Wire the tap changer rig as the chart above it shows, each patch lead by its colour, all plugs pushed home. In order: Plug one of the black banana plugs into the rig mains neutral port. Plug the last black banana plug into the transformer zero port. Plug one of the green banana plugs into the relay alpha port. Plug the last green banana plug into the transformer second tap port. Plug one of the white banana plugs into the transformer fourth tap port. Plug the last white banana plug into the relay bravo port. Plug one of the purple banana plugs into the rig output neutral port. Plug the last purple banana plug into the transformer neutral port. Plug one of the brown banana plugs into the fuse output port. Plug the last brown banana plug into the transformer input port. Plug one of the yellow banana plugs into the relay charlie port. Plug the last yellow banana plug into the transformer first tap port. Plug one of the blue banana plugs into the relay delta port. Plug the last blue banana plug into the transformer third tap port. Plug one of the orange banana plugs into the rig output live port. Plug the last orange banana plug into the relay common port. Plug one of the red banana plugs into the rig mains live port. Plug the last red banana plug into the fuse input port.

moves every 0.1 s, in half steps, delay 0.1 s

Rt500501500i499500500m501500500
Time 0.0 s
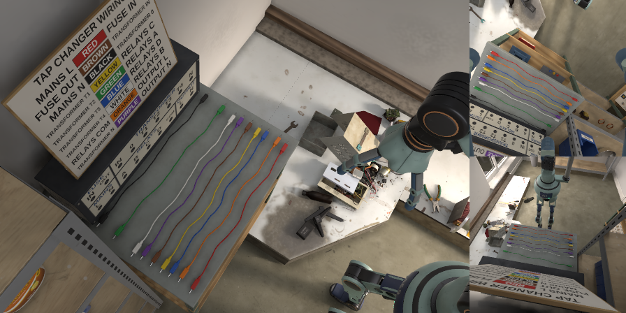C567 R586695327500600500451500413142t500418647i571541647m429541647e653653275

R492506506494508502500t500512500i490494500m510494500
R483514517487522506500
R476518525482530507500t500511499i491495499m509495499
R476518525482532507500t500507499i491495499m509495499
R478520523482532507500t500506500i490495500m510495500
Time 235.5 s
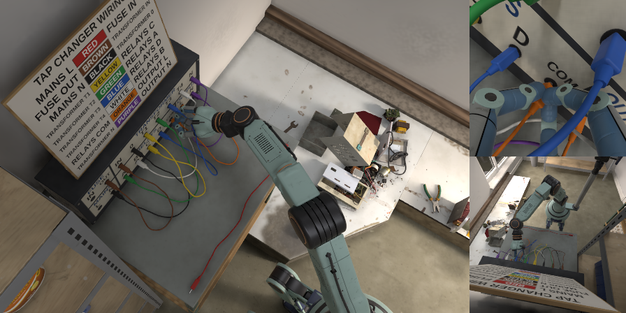C567 R478799404421554529530493595001t500488645i501500640m489508646e561735311

hold
hold
hold
R497502500t500512494i494496496m517488489
R502500497t500508496i498499499m512491493
R504500495t500500499i507504504m502496498
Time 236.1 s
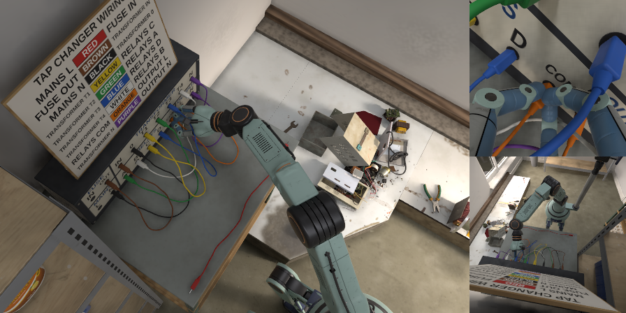C567 R477799404421554529530493595001t500488645i501501640m490508646e561735312

R505500497t500493501i514508506m494500501
R512496494t500492502i516509506m493500501
R517494491t500491502m492501501
R524488489t500496501
R533482488t500499500m498501500
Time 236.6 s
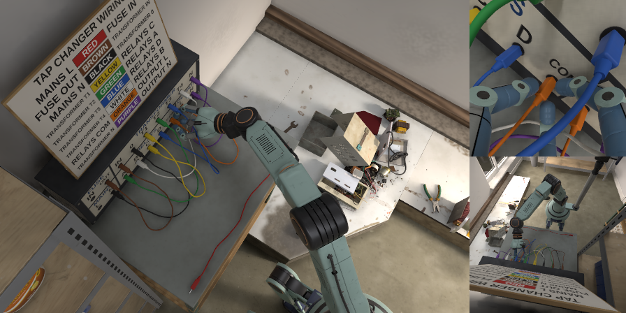C567 R480798402421554529530493595023t500479647i517510647m483509647e562733310

R539466492
R538446500
R535428507
R535416510497502498500
R544420496489506491500
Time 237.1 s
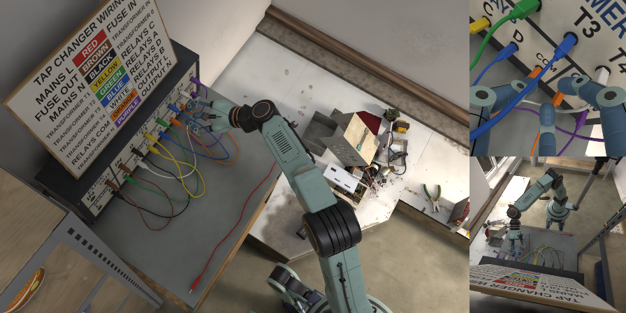C567 R490784402421554529530493595025t500479647i518510647m482510647e567727305

R554430479483510486500
R557450473484516482500
R557472473486524479500
R553492478489528481500
R549504480492530481500
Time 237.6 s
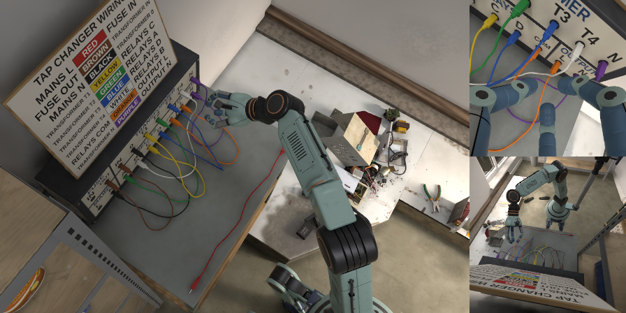C567 R505770397435569532544500590025t500479647i518510647m482510647e572720295

R546510480493530479500
R547508479493530479500
R546508480494530482500
R546510480494530482500
R548510481493530479500
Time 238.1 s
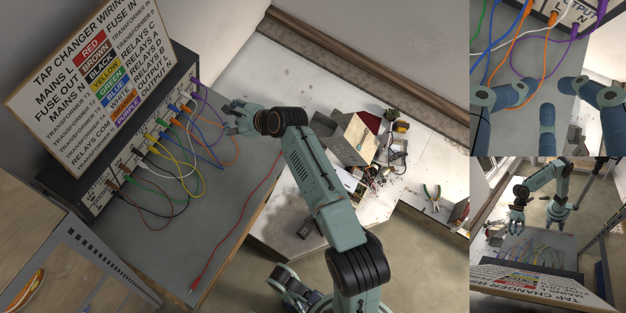C567 R519773391458580543567496574025t500479647i518510647m482510647e575716284

R548508481493530479500
R545510482494530482500
R546510483495530483500
R548514481498532483500
R548518481501532483500
